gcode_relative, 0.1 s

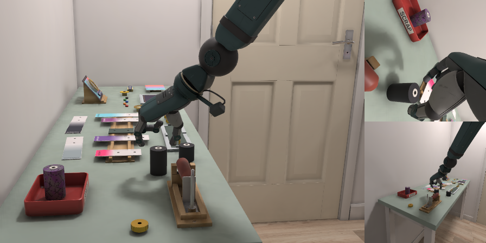R 485 -478 877, -13 -42 -90, 96 -29 0, 34, tips 15 13 124, 15 81 125, 7 43 74. Base. Camera 784 318 1147, -40 -88 -26, -91 41 1

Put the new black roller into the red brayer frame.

G91 G1 X-0.3 Y0.9 Z-5.6 A0.0 B0.0 C0.0 S34.3
